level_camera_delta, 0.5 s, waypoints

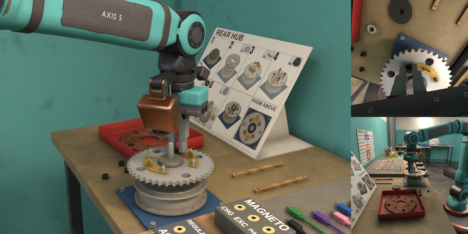R 6 334 812, 1 100 0, 91 -1 -40, 12. Base. Camera 438, 0 32 95, 100 0 0

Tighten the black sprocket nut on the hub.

R500500499500500500488 B500500500
